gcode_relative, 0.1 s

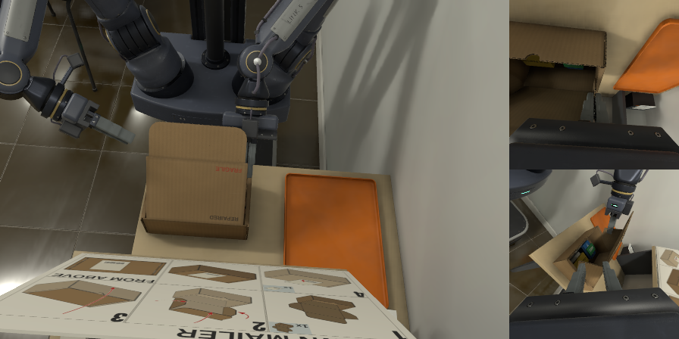R 439 -129 190, 12 83 -54, 43 44 79, 30. L 461 116 127, 74 0 -67, 0 100 0, 2. Base. Camera 896 111 890, -50 3 -87, -5 100 6

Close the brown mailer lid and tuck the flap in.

T1 G91 G1 X0.4 Y0.0 Z2.7 A3.2 B2.6 C0.1 S30.0
T2 G91 G1 X0.0 Y0.0 Z0.0 A0.0 B0.0 C0.0 S0.0
